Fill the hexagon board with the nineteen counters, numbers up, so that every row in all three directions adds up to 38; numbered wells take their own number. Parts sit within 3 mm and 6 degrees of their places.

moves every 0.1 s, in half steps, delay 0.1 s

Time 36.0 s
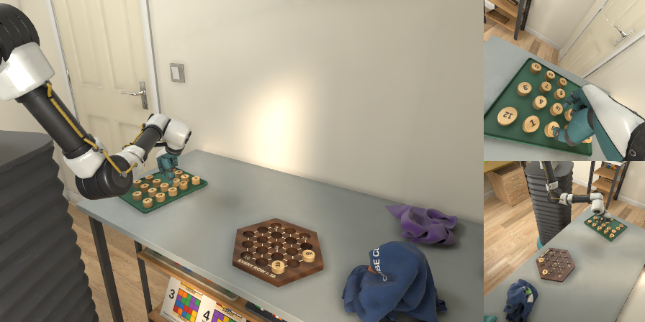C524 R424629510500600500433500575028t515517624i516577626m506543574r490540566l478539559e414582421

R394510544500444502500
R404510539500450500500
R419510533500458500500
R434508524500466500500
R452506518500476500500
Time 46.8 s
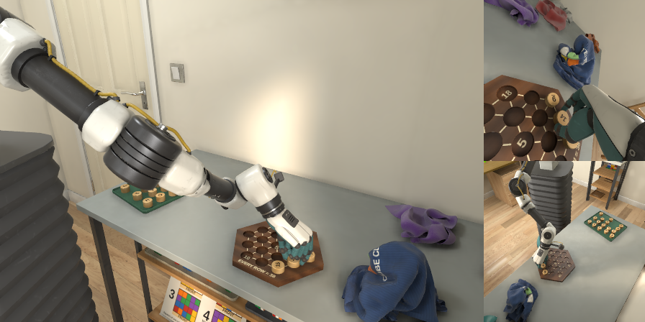C524 R530636409500600500588500452017t515524624i515566625m506545563r490543556l478541551e457548371

R498484500t500495500i500505500
R498478500t500491500i500511500m500499505r500498504l500499504
R500470502t500494500i500508500m500498507r500499504l500499503
R498468502t500498500m500498507r500498507l501498506
R493468507500498500500m500500506r500500504l501500503
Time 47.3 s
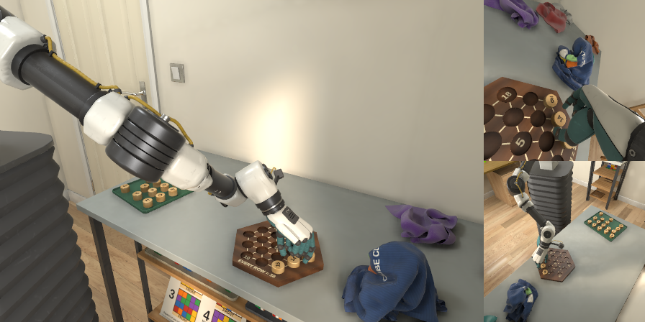C524 R530633409500600500588500452029t515516624i515576626m506544567r490542559l478541553e459543370

R487474513500494500500m500500504r500500504l500500503
R473480530500486500500m500500503r500500502l500500502
R460486547500478500500r500500502
R442490567500468500500m500500501
R428494584500458500500r500500501l501500501
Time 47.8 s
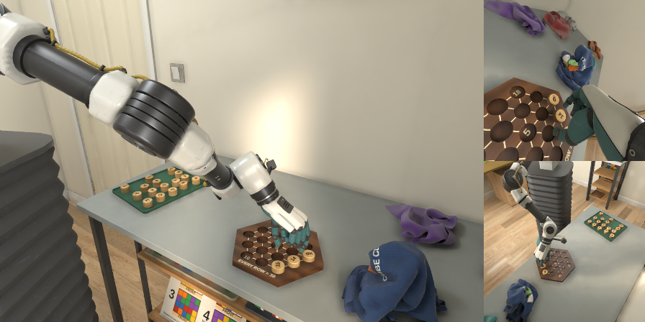C524 R526629414500600500592500460028t515517624i515577625m506543574r490541564l478540558e464534369

R415496597500452500500r500499501
R410496604500448500500
R408496608500446500500r500499501l500500501
R408498608500446500500
R408498608500448500500
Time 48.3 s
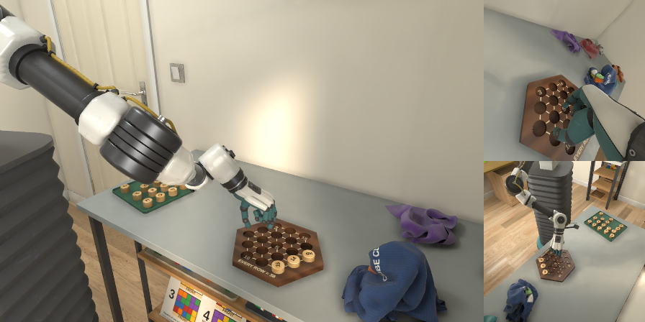C524 R505628439500600500600500503028t515517624i515577625m506543574r490540566l479540559e454551368

R408498610502446500500
R410498608502446500500
R410498606500446500500
R410498608500446500500
R408498608500446500500
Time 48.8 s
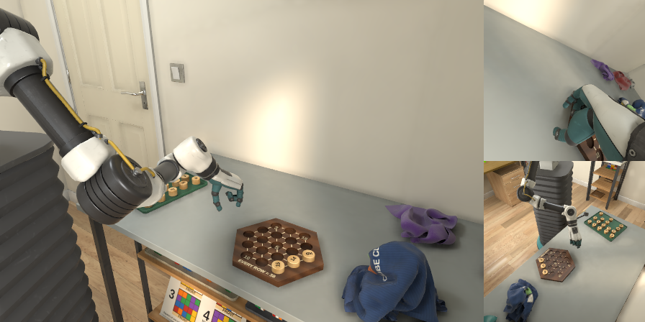C524 R485628462500600500591500541028t515517624i515577625m506543574r490540566l478539560e440568375

R408498608500446500500
R408498608500446500500
R410498608500446500500
R410498606502446500500
R410502606502446500500
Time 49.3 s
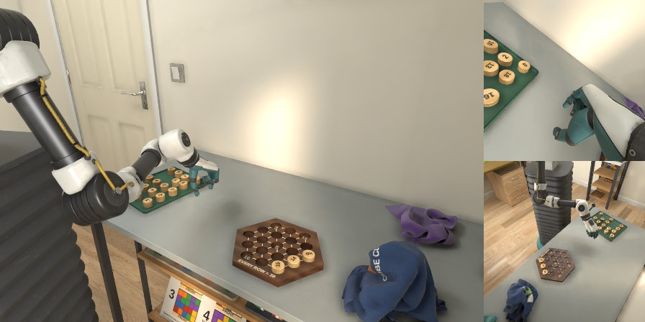C524 R463628488500600499564500577028t515517624i515577625m506543574r490540566l478539560e421582394

R410506604500448500500
R415508597500452500500
R424510587500456500500
R437512571502462500500
R451510556502470500500
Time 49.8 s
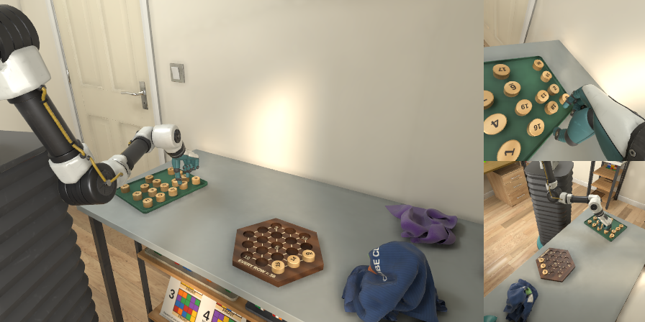C524 R441631515500600499524500597028t515517624i515577625m506543574r490540566l478539560e406584419

R464508541500478500500
R473504530500486500500
R482502518500490500500
R487500511
R491500505
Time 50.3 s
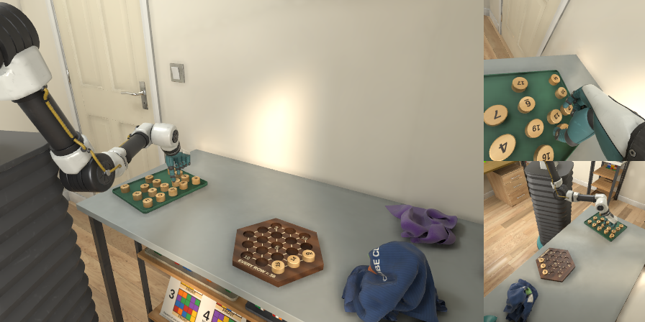C524 R434633523500600499510500600028t515517624i515577625m506543574r490540566l478540560e404583425

R494498501502498500500
hold
R498496500500500500500
hold
hold
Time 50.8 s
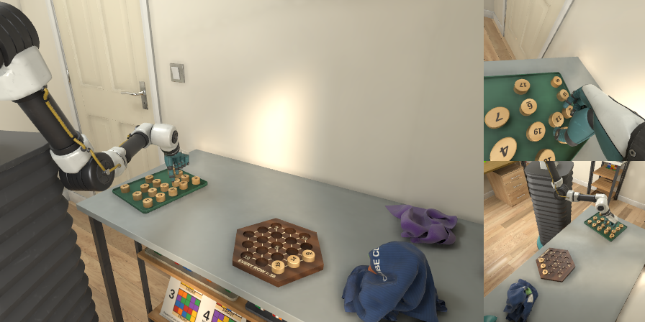C524 R433633524500600500508500600028t515517624i515577625m506543574r490540566l478539560e403582426

hold
hold
R498496498
R498498496
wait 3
R498506498t500505500i500495500
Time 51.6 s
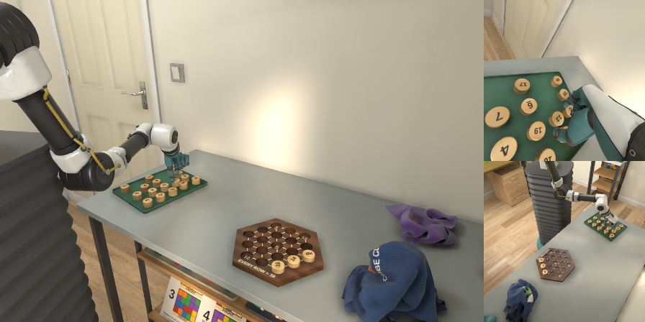C524 R433634523500600500508500600028t515517624i515577625m506543574r490540566l478540560e403583426

R498516498
R498522498i500495500
R498516500t500504500i500495500
R498510500i500495500
Rt500504500i500495500
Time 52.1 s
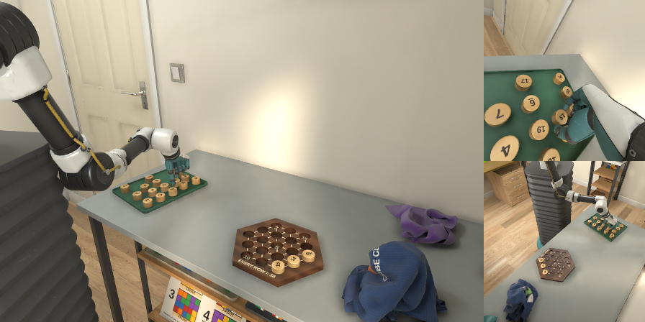C524 R433638523500600500508500600020t515523624i515571626m506543574r490540566l478539560e403583426

Rt500504500i500494500
R498496500500502500500t500501500i500499500
Rt500504499i500495498
Rt501509498i501490497m500500497r500500497l501500498
Rt501513497i502487496
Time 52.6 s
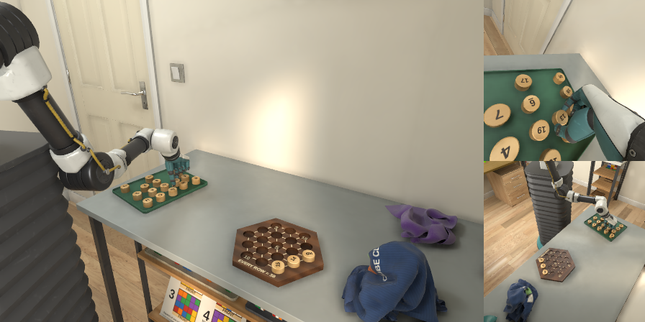C524 R433638523500600500509500600016t515524624i515567625m506543574r490540566l478539560e403583426

Rm500500497r500500497l501500497
Rt501513497m500500497r500500497l501500497
R498492498i501488497m500500497
R498482498m500500497r500500497l500500498
R500468496500502500500m500500497r500500497l500500498
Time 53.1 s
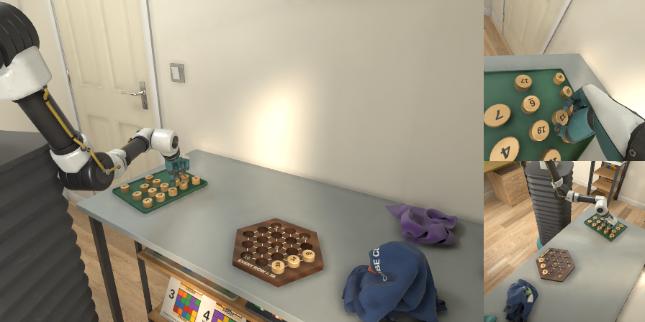C524 R433638523500600500509500600015t515525624i515566625m506544569r490540561l479540555e403583426

R503456492500506500500
R510454483500512500500m500500497r500501497l500501498
R519460470500520498500
R530470453500532500500m500500497l500501498
R540480435500542500500
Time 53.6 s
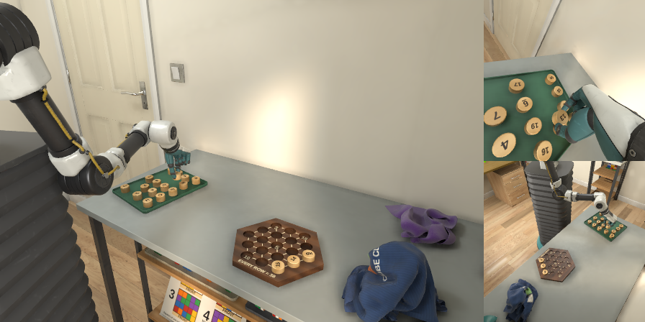C524 R437628518500600500522500597015t515525624i515567625m506544565r490541557l478541552e404584420

R547488422500550500500m500501498r500501499l500501499
R554494413500558500500
R556496413500560500500
R558498411498560500500m500501500r499502499
R558498411498560498500
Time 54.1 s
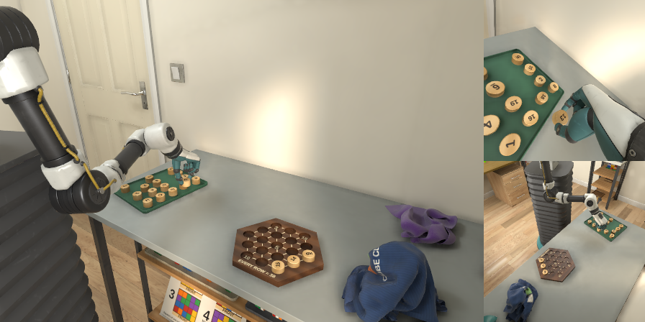C524 R450627498499600500564500577016t515525624i515567625m506545563r490542556l478542551e408586404

R558498411498562498500
R558498413500562500500
R558498411500562500500
R558498411498562500500
R558498411498562500500
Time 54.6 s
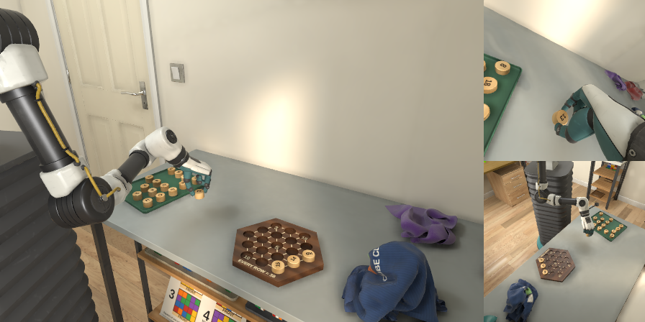C524 R463627478500600501591500541016t515525624i515567625m506545563r489543556l478542551e415585393

R558496413498562500500
R558498413498560500500
R558498413498560500500
R558498411498562500500
R558496413500560500500
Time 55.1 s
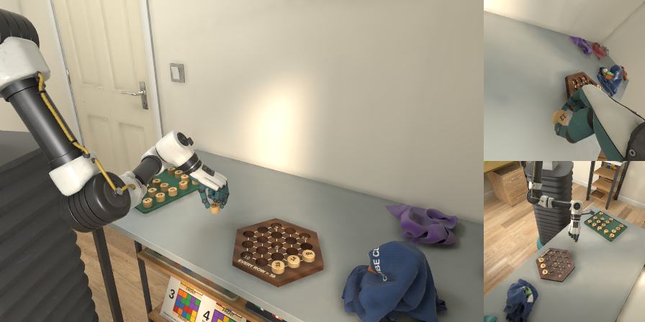C524 R478627457500600500600500490016t515525624i515567625m506545563r489543556l478542551e427578382

R558496413500562500500
R558498411498562500500
R558498411498562500500
R558498411498560500500
R558500413498560500500
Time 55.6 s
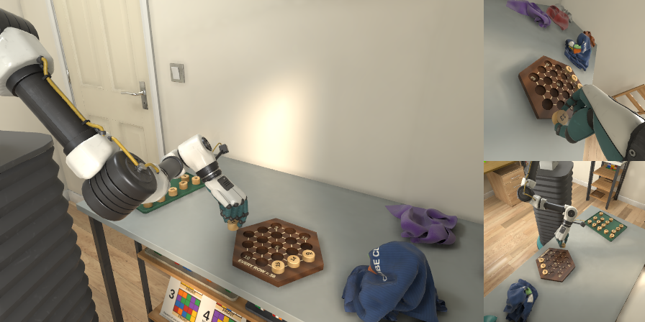C524 R493627435500600501582501443016t515525624i515567625m506545563r489543556l478542551e443565375

R556500419498558500500
R551502422500554500500
R544500434500546500500
R535500445500538500500
R526500460498530500500
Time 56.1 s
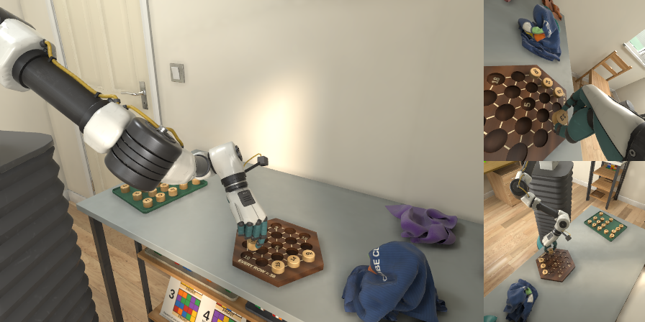C524 R506629415500600501547501412016t515525624i515567625m506545563r489543556l478542551e458548372

R517500471498522500500
R512498481500514500500
R507498489500508500500
R503504492
R500510496498502500500
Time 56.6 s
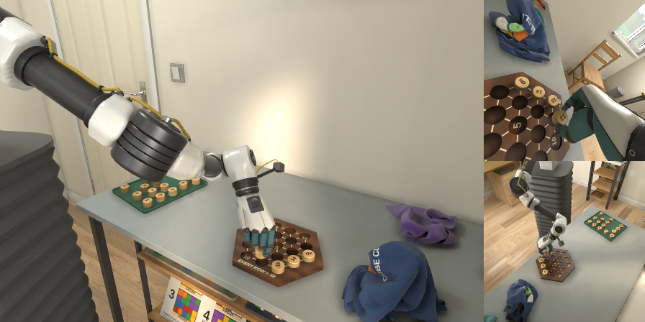C524 R510630410500600500536500407016t515525624i515567625m506545563r489543556l478542551e459546373

R498512500
R498512502
R498510502
R498506500
hold
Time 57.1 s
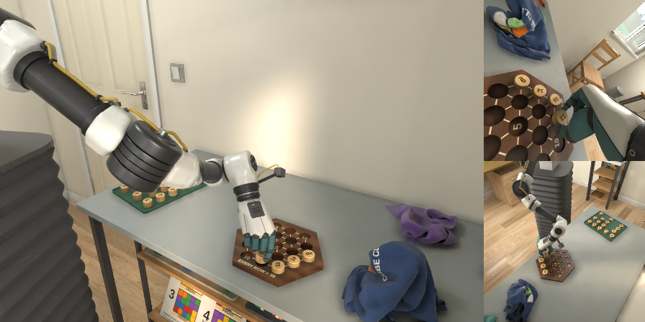C524 R510633410500600500535500407016t515525624i515567625m506545563r489543556l478542551e456551374

hold
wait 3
R500496502
R500496504t500513497
hold
hold
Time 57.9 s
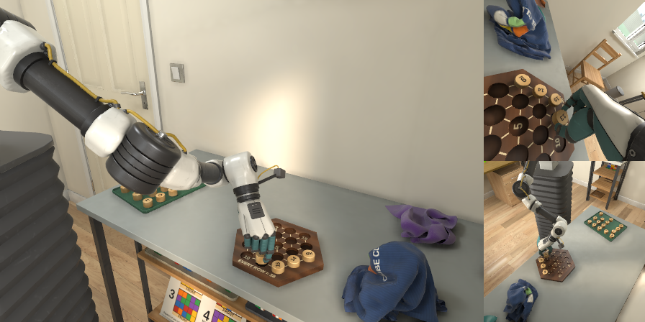C524 R510633411500600500536500407016t514525624i515567625m506545563r489543556l478542551e455552375

hold
R498498500
R498500500
R498504500
R498506502
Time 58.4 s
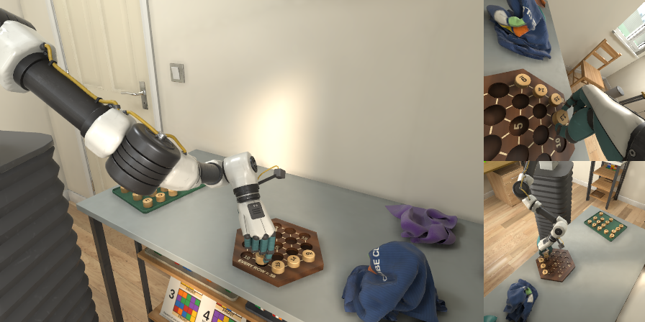C524 R510634410500600500536500407016t514525624i515567625m506545563r489543556l478542551e455553375

R498508502
R498508502
R498506500
hold
R498500502
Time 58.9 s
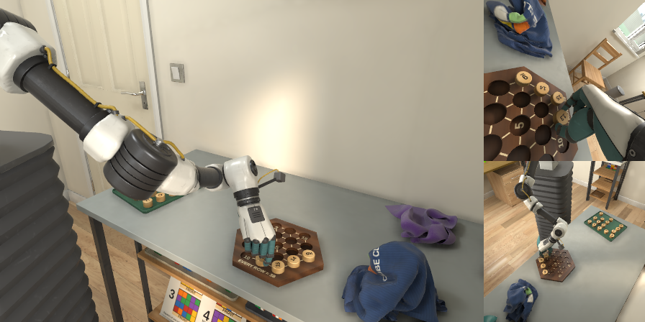C524 R510636410500600500536500407016t514525624i515567625m506545563r489543556l478542551e453556376

R498498502
hold
hold
Rt501506499i501494499
R498496500500498500500t500501500i500499500
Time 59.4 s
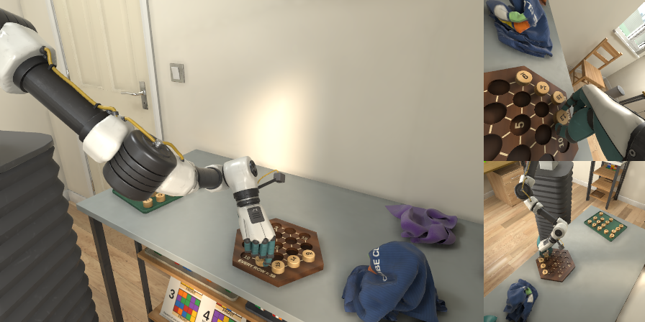C524 R510637410500600500536500407016t514525624i515567625m506545563r489543556l478542551e453556376

R498494500t500498500i500502500
R498490500t500496500i500504500
R498484502t500492500i500508500m500499503r500499502l500499501
R498478502t501493500i500508500m500499506r501497503l500500503
R498472502t501496500i500505500r500499505l500499504
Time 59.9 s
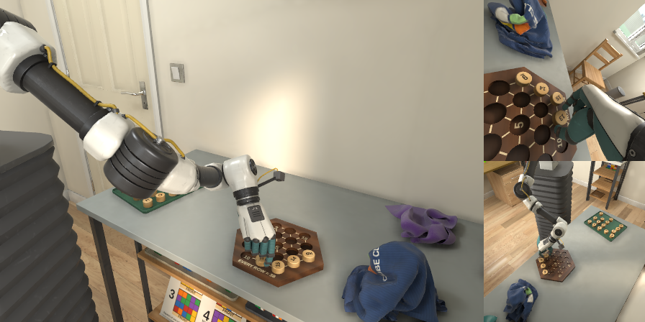C524 R510635410500600500536500407025t514519624i515573625m506545564r490542557l478541552e454555376

R498468502m500500506r500499503
R495470506500498500500m500500505r500500502l501498504
R491474515500494500500m500499505r500501504
R483480533500490500500r500501504l501499503
R473486552500484500500
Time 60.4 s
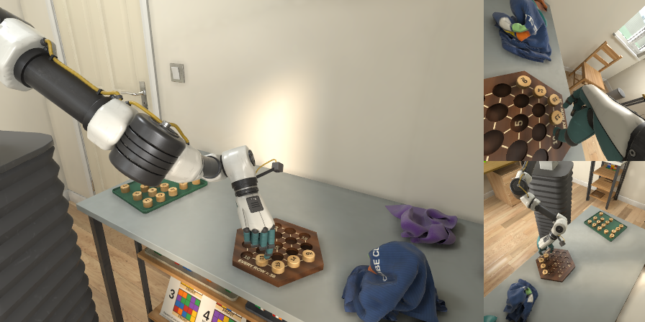C524 R509629412500600500539500408028t515517624i515577625m506544573r490541563l478539557e458548374

R461492577500476500500r500500502l500500502
R451496596500468500500r500499501
R444498609500462500500
R439498617500460500500r500499501
R439498619500460500500
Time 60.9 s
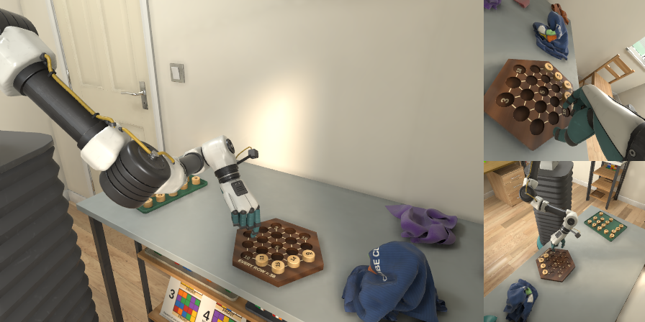C524 R497628436500600500562500422028t515517624i515577625m506543574r490541565l478539560e445567384

R439498621500460500500
R441498621500460498500
R441498621500460498500
R439498621500460498500
R439498621502460500500
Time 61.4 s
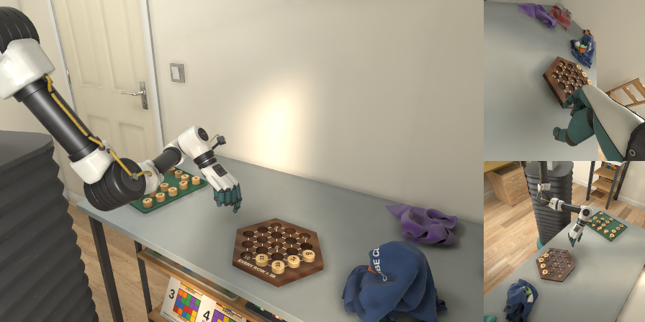C524 R483628465500600499585500447028t515517624i515577625m506543574r490540566l478539560e426580406

R439498621502458500500
R441498619502458500500
R441498617500460498500
R439498619500460498500
R439502619502460500500
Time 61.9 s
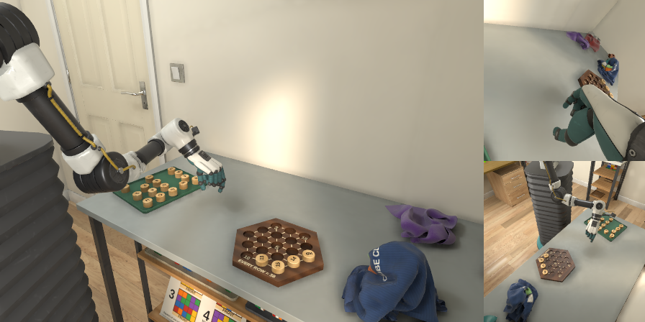C524 R470629491500600499597500475028t515517624i515577625m506543574r490540566l478539560e413582422

R441506617502460500500
R444510607502464500500
R449510596502468500500
R459512579502472500500
R466510563502478500500
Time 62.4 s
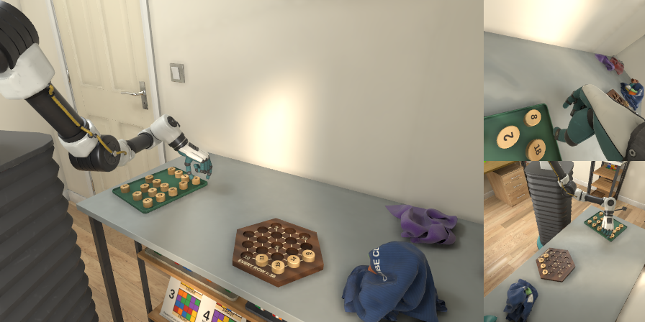C524 R457631518500600499600500506028t515517624i515577625m506543574r490540566l478539560e403576440

R476508544502484500500
R483504531502488500500
R488502519
R491500511500496500500
R493498505
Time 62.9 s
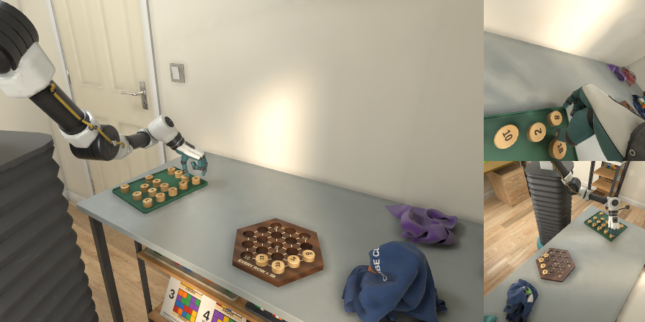C524 R452633527500600500599500517028t515517624i515577625m506543574r490540566l478539560e401571448

R498498502
R498498500
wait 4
R498496496
hold
hold
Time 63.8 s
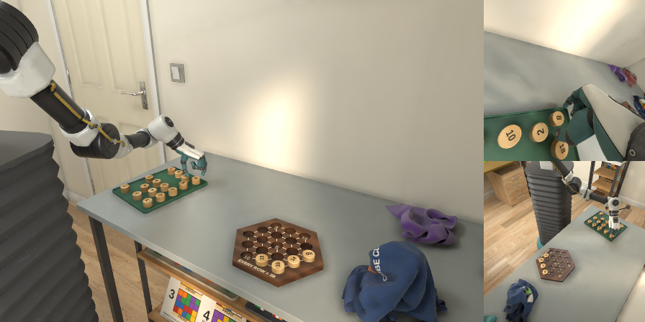C524 R452633528500600500598501517028t515517624i515577625m506543574r490540566l478539560e401571448

hold
R498508498t500505500i500495500
R498518498
R498520498i500495500
R498514500t500504500i500495500
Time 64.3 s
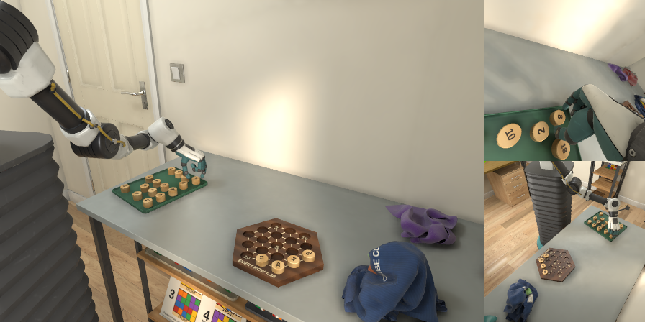C524 R452636527500600499598501517022t515521624i515573625m506543574r490540566l478539560e401570449

R498508500t500504500i500495500
Ri500495500
Rt500504500i500495500
R498496498502502498500t500502499i500497499
Rt501507498i501493498m500500499r500500498l501500498
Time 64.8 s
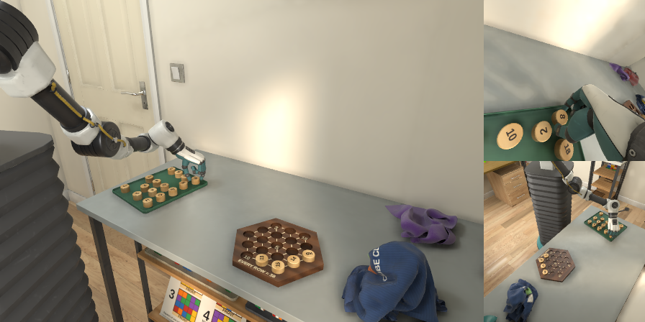C524 R452638528500600500599500517016t515524624i515568626m506543574r490540566l478539560e401570449

Rt501512497i502488496m500500497r500500497
R498496500500500500500t501513497l501500497
Rm500500497r500500497
Rm500500497r500500497l501500497
R498490498m500500497
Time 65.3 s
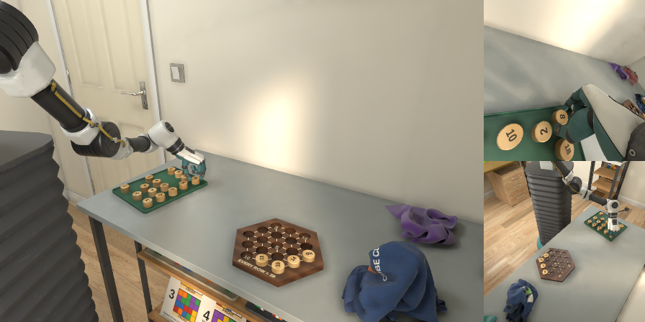C524 R452638528500600500599500517015t515525624i516566625m507543570r490540562l479539557e401570449

R498480498m500500497r500500497l500501498
R498468496m500500497l500500498
R501456490500502500500
R510454477500508500500m500500497r500501497l500501498
R522460460500514500500
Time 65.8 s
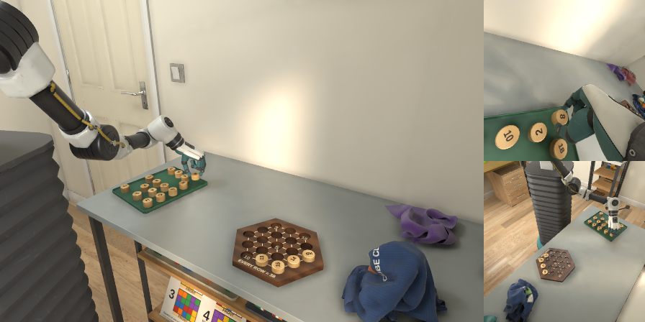C524 R453631526500600500599500515015t515525624i515566625m507543566r490540559l479540553e401572446

R536470437498520500500
R548480416498526500500m500501498r500501499l500501499
R557488399500532500500
R564494389500536500500
R567496386500538500500m500501500r499501499
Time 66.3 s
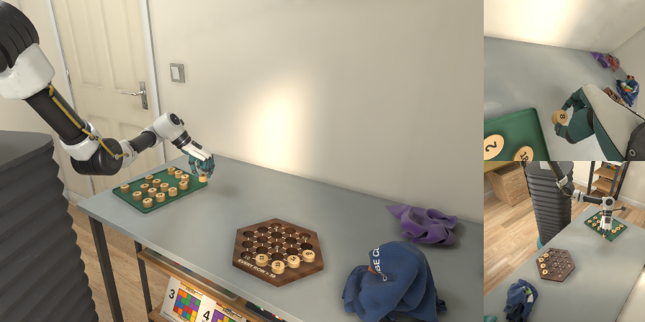C524 R463627509500600500600500495016t515525624i515566625m507544563r490542557l478541552e405577437

R569494386498538500500
R567496386498538500500
R567496386498538500500
R567496384500538500500
R567496384500538500500
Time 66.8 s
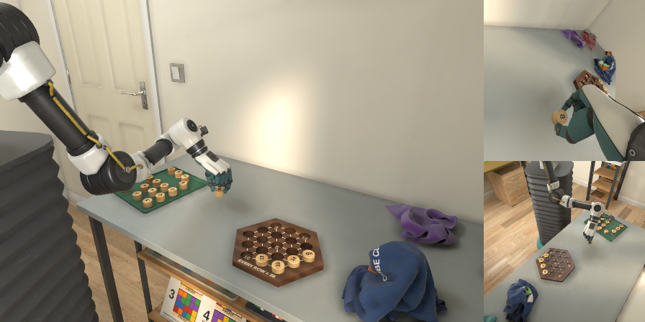C524 R480627481500600500593500464016t515525624i515566625m507545563r490542556l478542551e419581419

R567496384498538500500
R567496386498538500500
R567496386500538500500
R567496386500538500500
R567496386498538500500
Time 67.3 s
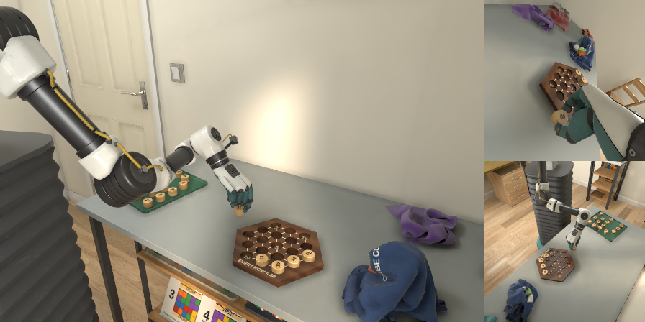C524 R499627450500600501575500434016t515525624i515566625m507545563r490542556l478542551e440572396

R567498386498538500500
R564500391500536500500
R559502399500534500500
R550502414500528500500
R538502431500522500500
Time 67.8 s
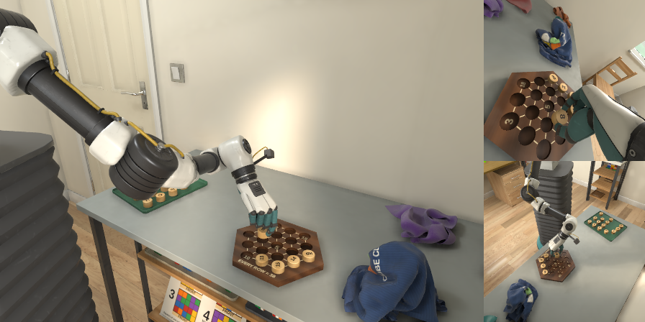C524 R514629425500600501553500415016t515525624i515566625m507545563r490542556l478542551e453558383

R529500446498518500500
R522498462498514500500
R514498475500508500500
R507500485500504500500
R503504490
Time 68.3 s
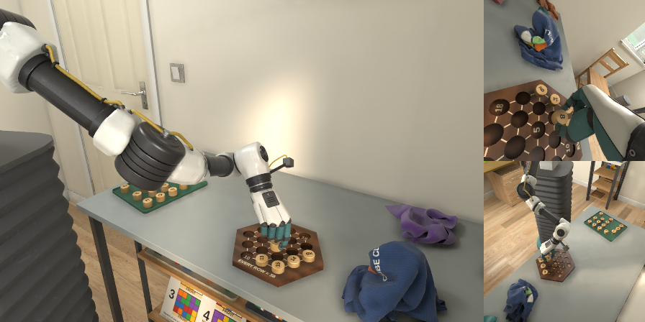C524 R520629416500600500544500410016t515525624i515566625m507545563r490542556l478542551e456554381

R500510496498502500500
R498512498
R498514500
R498508500
R498506502
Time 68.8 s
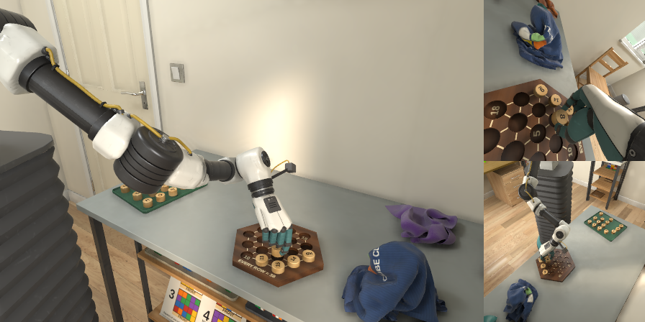C524 R520633415500600499543500410016t515525624i515566625m507545563r490542556l478542551e454557383

R498500502
hold
hold
R498498500
R498500502
R496504502
